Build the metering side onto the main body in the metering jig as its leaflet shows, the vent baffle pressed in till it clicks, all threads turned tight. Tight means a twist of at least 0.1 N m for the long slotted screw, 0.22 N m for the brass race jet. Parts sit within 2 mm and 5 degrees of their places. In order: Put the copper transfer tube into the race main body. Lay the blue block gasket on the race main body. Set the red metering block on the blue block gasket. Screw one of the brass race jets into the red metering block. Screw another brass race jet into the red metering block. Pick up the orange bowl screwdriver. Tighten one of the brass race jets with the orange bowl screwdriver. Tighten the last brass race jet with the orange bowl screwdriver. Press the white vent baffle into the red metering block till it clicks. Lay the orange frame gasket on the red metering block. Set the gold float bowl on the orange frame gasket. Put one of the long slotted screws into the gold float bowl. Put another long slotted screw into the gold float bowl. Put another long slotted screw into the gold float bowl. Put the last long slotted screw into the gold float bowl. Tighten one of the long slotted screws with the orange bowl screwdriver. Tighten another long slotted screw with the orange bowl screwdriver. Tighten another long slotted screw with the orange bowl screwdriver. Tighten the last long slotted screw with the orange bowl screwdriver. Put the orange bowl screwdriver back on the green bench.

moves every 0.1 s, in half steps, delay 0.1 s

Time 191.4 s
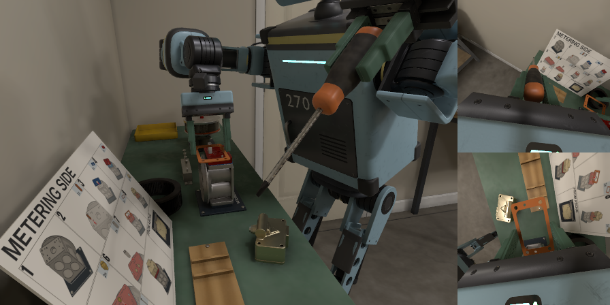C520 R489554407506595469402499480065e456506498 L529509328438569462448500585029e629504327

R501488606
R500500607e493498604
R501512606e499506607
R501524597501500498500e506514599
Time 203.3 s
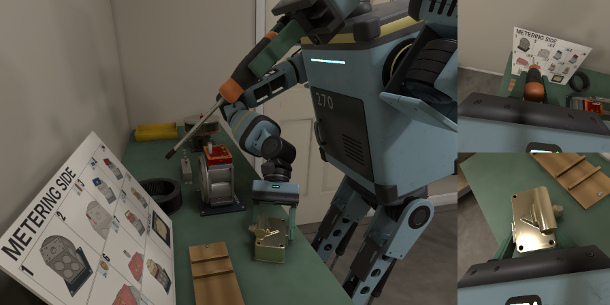C520 R524604390486573433402500520070e502547497 L505509346429569485480500598029e599504311

R500450502
R497430514500496500500e479450513
R494412528500492500500e470430526
R491402537500490500500e471424538
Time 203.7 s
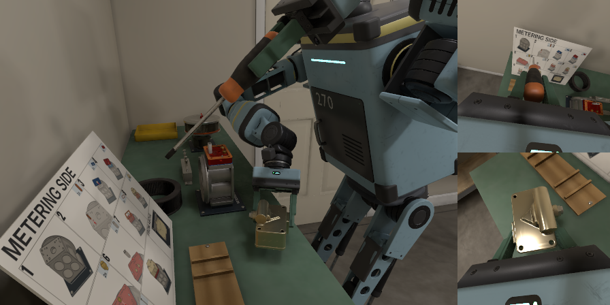C520 R523592392488574434402500518070e498537500 L505509346429569485480500598029e599504311

R493406546500490500500e475428546
R490410553500490500500e480428559
R490418563500490498500e485432571
R485424571498488500500e490436584
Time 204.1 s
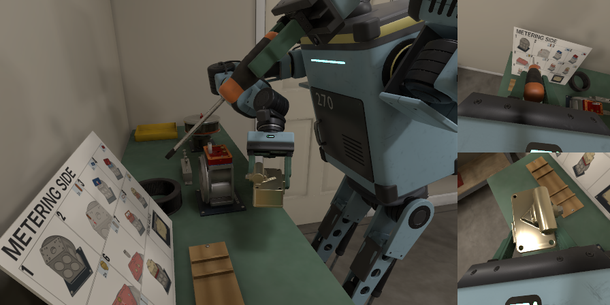C520 R522573403493574434401500511070e493521512 L505509346429568485480500598029e600504311

R484436579498488500500e497444594
R484446587500488500500e505452603
R484452591500488500500e516458609
R483464595498488498500e526470614
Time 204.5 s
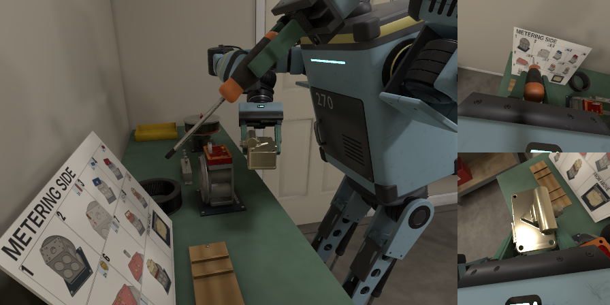C520 R519560421499575433400500502070e494511534 L505510346429569486480500598029e599504311

R481470597498486500500e536476619
R481484601500486500500e544492617
R481488599498486500500e552500612
R484500589498484498500e553512600
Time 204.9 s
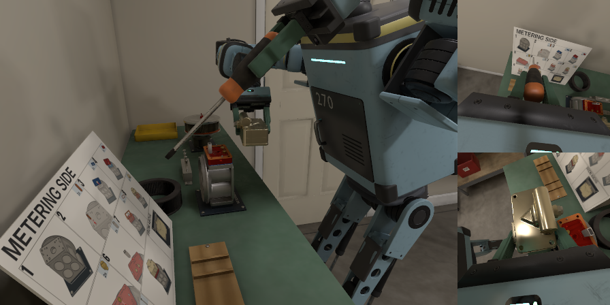C520 R515555442506575434400500491070e504508558 L505509346429568486480500598029e599504311

R487506575498484498500e549518578
R490506551498488500500e536514553
R494508532498494500500e522512530
R497504514
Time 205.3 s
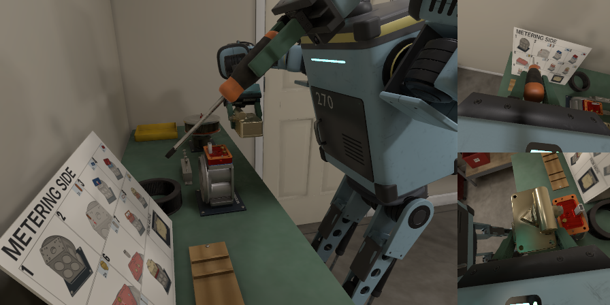C520 R513557456513574434402500481070e512511570 L505509346429569485480500598029e599504311

R500500506
hold
R500498500
hold
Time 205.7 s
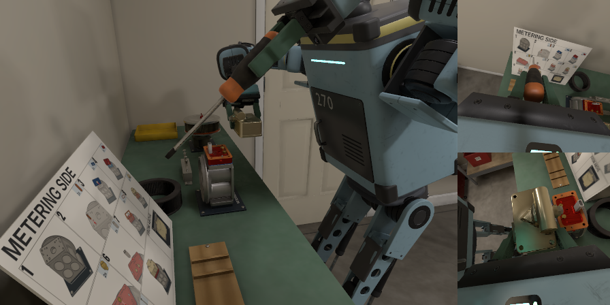C520 R513557457513574434402500481070e512511571 L505509346429569485480500598029e599504311

R500498500498498500500
hold
hold
R485500491
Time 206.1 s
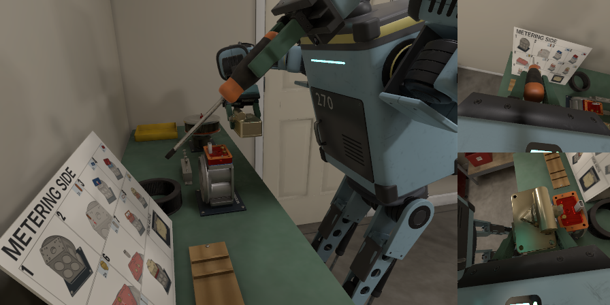C520 R513557457514573433402500480070e512512571 L505509346429569485480500598029e599504311

R467500482
R454500473
R444500468498502502500
R442500466
